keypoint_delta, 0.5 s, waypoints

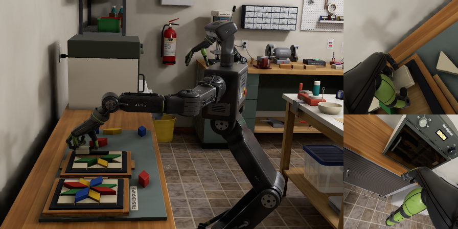R 161 354 2502, 1 100 0, -100 1 5, 96, tips 15 -12 123, 21 106 124, 4 106 125, -13 107 122, -28 104 102. L -314 568 1564, 0 100 0, 100 0 10, 28, tips 16 -18 107, 17 -77 108, 6 -45 63, -10 -43 56, -22 -41 51. Base. Camera 615, 1 25 97, 100 -4 0

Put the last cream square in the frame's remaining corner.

R501500500499501500499500501t500500500 L499512499489500501518501504t501494499i500505499m500500500r500501501l501500501 B500500500
